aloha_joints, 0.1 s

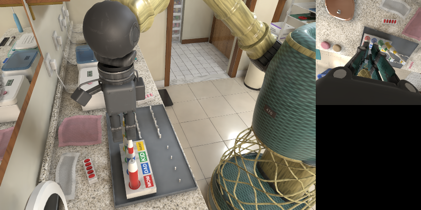R joints 133 6 57 73 -42 -83 56, 787 114 1072, 0 -1 -100, -9 -100 1, 10. Torso joints 448. Camera 826 460 1428, -25 -73 -63, -95 32 1
[2.318, 0.096, 1.003, 1.268, -0.730, -1.454, 0.980, 0.09, 0.448]

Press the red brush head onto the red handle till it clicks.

[2.318, 0.095, 1.001, 1.273, -0.734, -1.449, 0.980, 0.00, 0.448]
